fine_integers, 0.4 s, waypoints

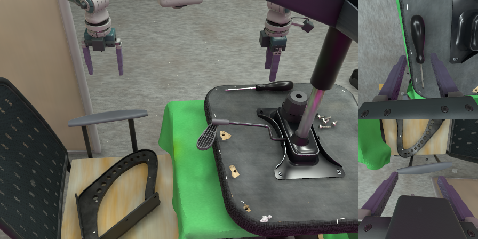R 345 -207 933, 0 0 -100, 0 -100 0, 80. L 344 287 947, -1 7 -100, 100 8 0, 48. Camera 1210 28 1623, -70 -1 -72, -3 100 2
34507,-20680,93273,31410,4,-3,8000,34426,28725,94749,-20964,-22673,-743,4800

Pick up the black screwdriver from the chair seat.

34519,-20672,93292,31407,7,-1,8000,34699,27952,88730,-20938,-22692,-733,4800
